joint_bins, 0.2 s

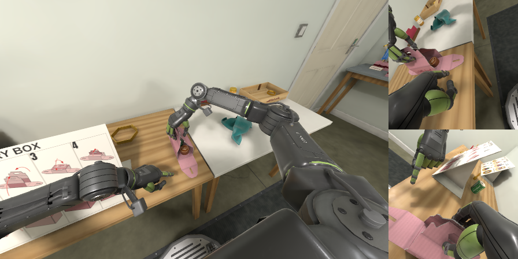R joints 76 41 -74 80 111 -72 -58, 516 -143 106, 0 4 -100, -1 100 4, 29, tips 15 21 124, 21 66 125, 4 66 125, -13 66 122, -28 63 109. L joints 70 37 -83 131 57 -69 36, 331 15 67, -6 6 -100, -52 85 8, 0, tips 31 -79 95, 25 -128 112, 5 -40 64, -10 -38 59, -22 -38 55. Torso joints 348. Base. Head -24 43. Camera 98 -34 546, 67 -30 -68, -41 -91 0

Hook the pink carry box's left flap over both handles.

125 128 130 126 132 127 119 4 128 133 126 128 125 127 128 127 127 128 124 127 128 128 128 128 128 128 128 128 128 128 0 128 128 128 129 125 126 128 128 128 128 128 128 128 128 128 128 128 128 128 128 128
